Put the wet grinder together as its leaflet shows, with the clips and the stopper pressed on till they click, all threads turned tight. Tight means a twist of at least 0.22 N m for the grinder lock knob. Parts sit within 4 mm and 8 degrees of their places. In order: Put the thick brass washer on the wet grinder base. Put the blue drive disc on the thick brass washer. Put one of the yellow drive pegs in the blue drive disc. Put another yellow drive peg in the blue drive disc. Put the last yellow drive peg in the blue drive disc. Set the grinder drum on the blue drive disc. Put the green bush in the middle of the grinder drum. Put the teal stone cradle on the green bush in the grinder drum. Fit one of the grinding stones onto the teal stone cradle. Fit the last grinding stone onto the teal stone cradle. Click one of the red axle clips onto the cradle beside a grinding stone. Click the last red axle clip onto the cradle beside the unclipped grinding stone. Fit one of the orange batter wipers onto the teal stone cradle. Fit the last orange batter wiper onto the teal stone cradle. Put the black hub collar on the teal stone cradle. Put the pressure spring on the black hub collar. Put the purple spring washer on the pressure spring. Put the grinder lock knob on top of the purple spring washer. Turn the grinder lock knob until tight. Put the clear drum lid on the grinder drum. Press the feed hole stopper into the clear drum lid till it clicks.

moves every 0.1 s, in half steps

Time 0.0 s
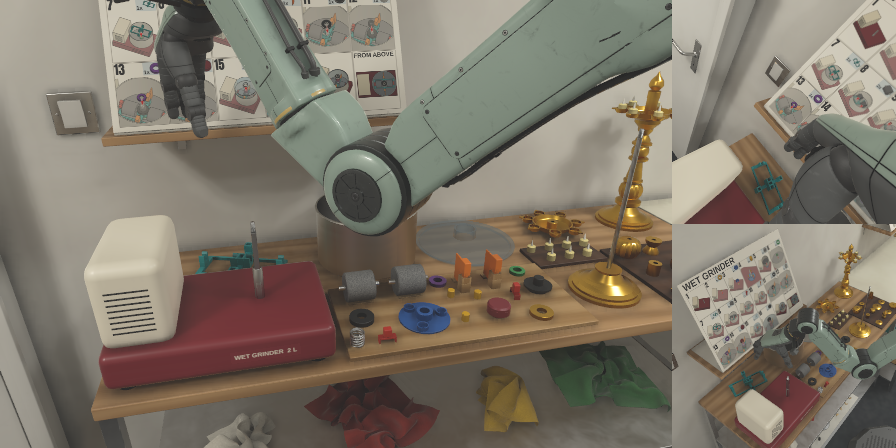C525 R443538436500600500453500588115t519487648i527625649m505626650r484626645e510544380

hold
R493500491
R481500477
R468500464
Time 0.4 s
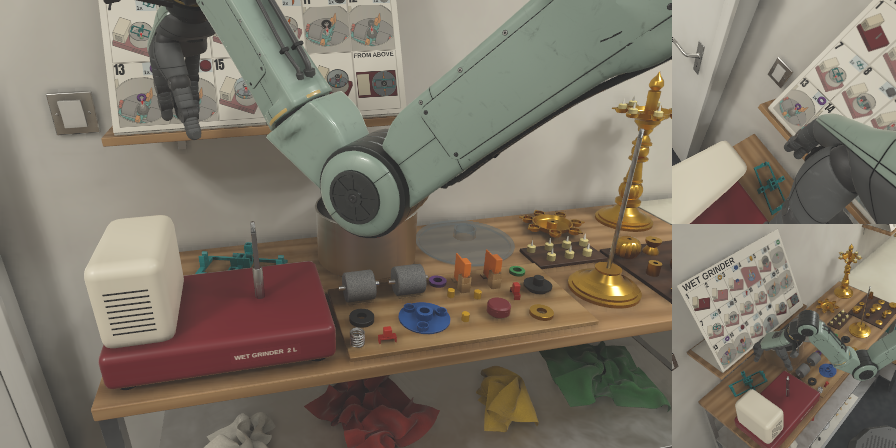C525 R440538433500600500453500588115t519487648i527625649m505626650r484626645e509544378

R459500455
R461498456
R471498466
R485500482
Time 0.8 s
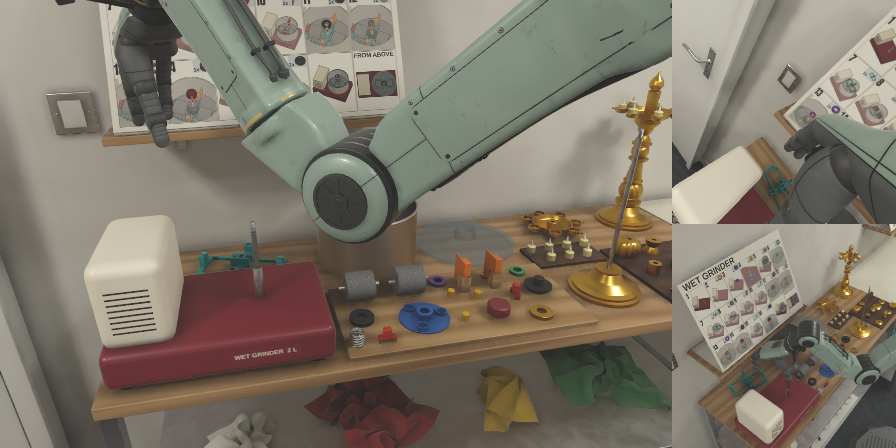C525 R433538424500600500453500588115t519487648i527625649m505626650r484626645e504542373

R495500492
R500500500
hold
hold
Rm500498500
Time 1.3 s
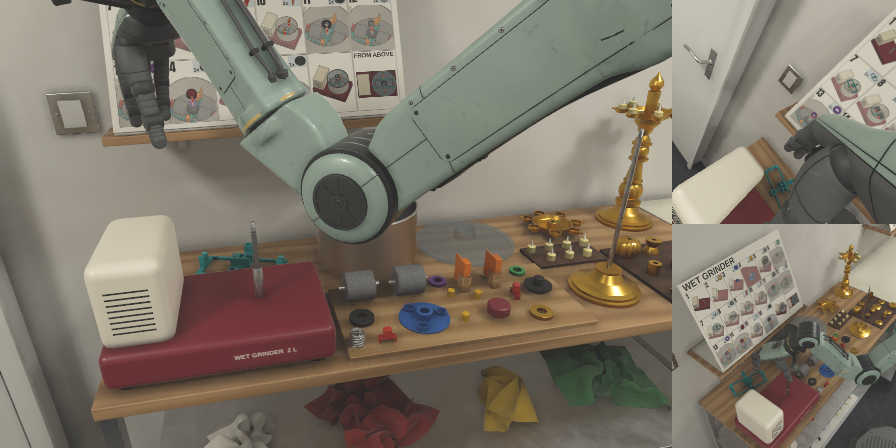C525 R433538424500600500453500588115t519487648i527625649m505626650r484626645e504542373

Ri497500500m500477498r500488501
Ri495500500m501448482r500451492
Ri493500499m502436455r501430465
Rm502455450r503442438
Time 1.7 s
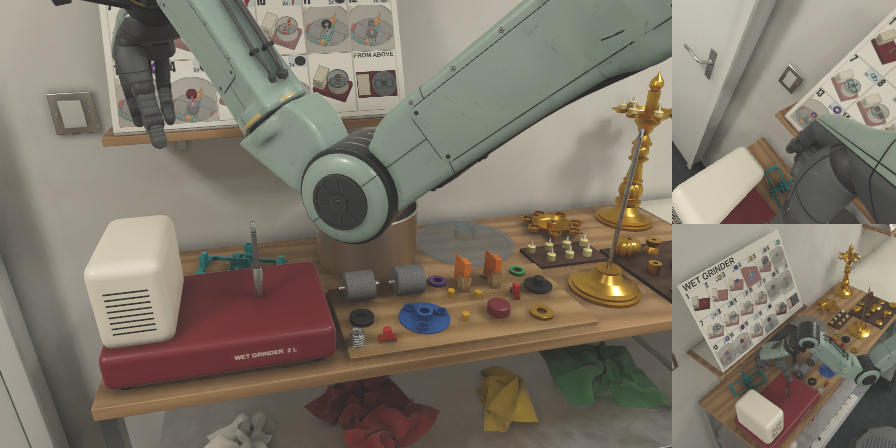C525 R433538424500600500453500588091t519487648i522623649m506571629r485575635e504542373

Rm502481465r502473446
Rm501496487
Rm500498492r501500491
Rm500500494
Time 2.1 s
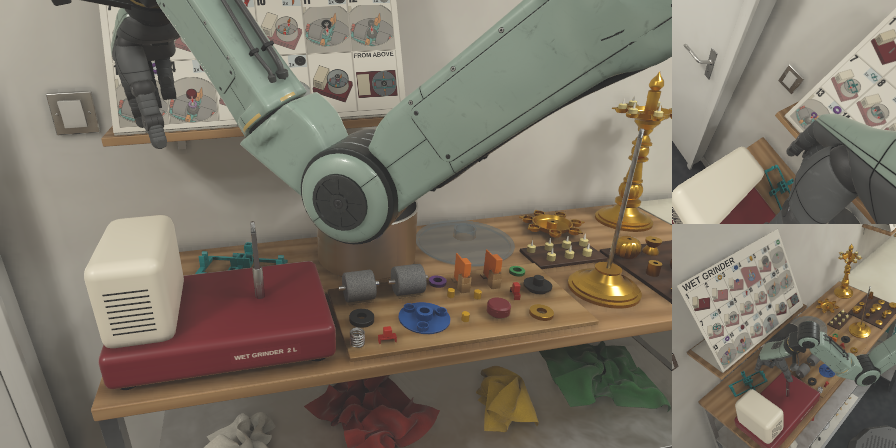C525 R433538424500600500453500588080t520487647i520621650m508553594r487548581e504542373

Rm500500496 B498500504
B492500515
B484500529
R501496491 B478499541
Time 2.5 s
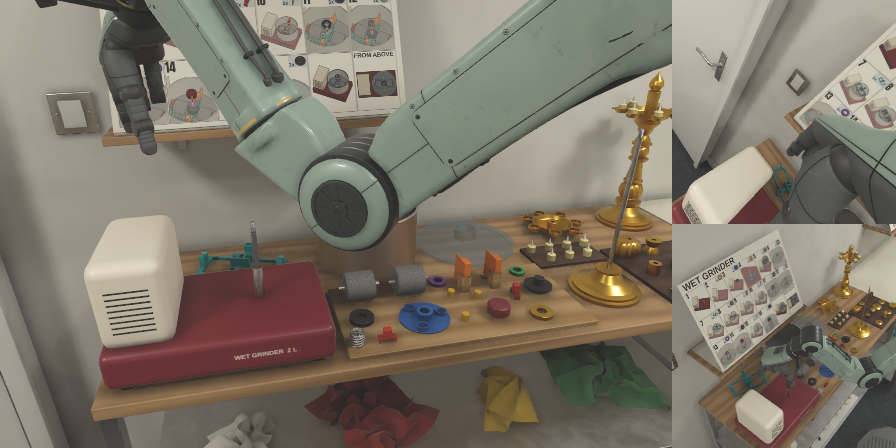C525 R430538415500600499449501586080t520487648i520621650m508553590r487548580e504542367

B473499550
R501498491 B470499553
R501500498 B470499554
B472499552
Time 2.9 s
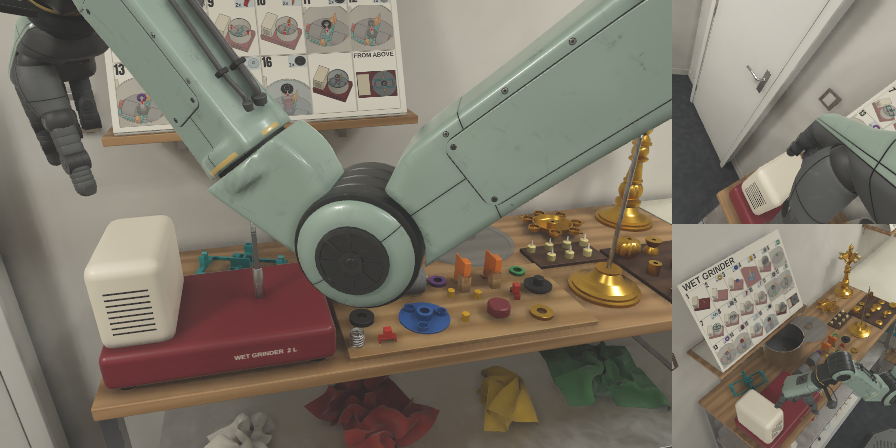C525 R424538377500600500436500577080t520487647i520621650m508553590r487548580e504542342

B476499544
B482499533
R500500504 B489499520
B498500508
